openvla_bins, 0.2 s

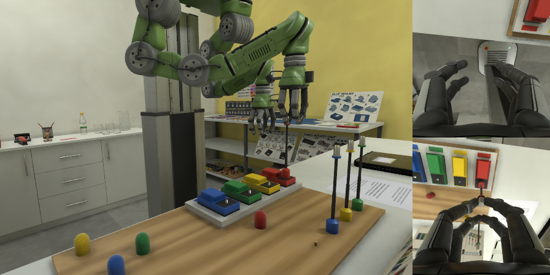R 260 -56 715, 3 99 17, 68 -14 72, 5, tips 18 -10 146, 18 11 147, -18 5 145, -18 -5 145. L 230 -28 978, 3 99 17, -72 14 -68, 49, tips 18 33 147, 18 -32 147, -18 -32 147, -18 32 147. Base. Camera 1057, -3 -99 -17

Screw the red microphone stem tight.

122 129 125 131 214 142 0 128 128 128 128 128 128 128 128 128 128 128 128 128 128 128 128 128 128 100 128 128 128 128 128 128 128 128 128 128 128 128 128 128 128
